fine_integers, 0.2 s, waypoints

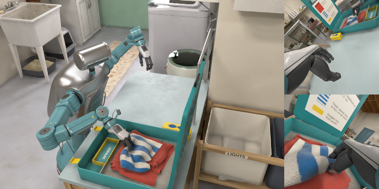R 577 -380 875, 36 0 -93, 78 -54 30, 2, tips 2 33 123, 21 46 124, 5 55 129. L 474 184 1022, 0 0 -100, -82 57 0, 50, tips 15 -14 125, 21 -79 126, 4 -79 126. Base. Camera 993 -1283 1893, -29 77 -57, 94 33 -4
57681,-38019,87462,25720,13965,4805,217,230,3331,12300,2090,4643,12434,459,5454,12893,47439,18352,102215,14525,-27819,17,4970,1511,-1443,12456,2106,-7915,12562,412,-7910,12561,0,0,0

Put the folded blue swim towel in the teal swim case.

57134,-38774,86633,25545,14197,4810,0,1930,7142,10661,1798,2358,11173,527,3437,11726,47440,18351,102211,14528,-27822,11,4969,1505,-1455,12457,2102,-7980,12559,411,-7898,12561,-15,20,0
